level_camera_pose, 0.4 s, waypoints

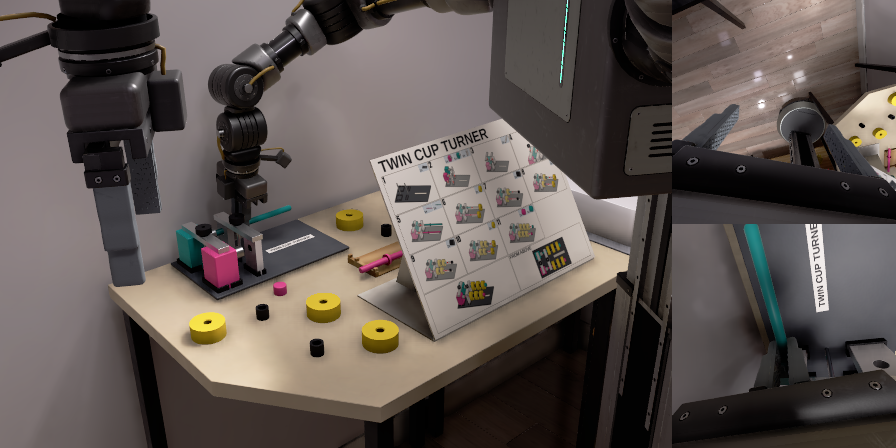R -210 606 1332, -12 98 17, 60 21 -77, 11. L -155 229 498, 0 100 0, -12 0 99, 110. Camera 668, -2 42 91, 100 4 0
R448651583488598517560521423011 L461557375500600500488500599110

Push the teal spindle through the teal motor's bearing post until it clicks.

R445652581485598515560521423000 L461557375500600500487500599110
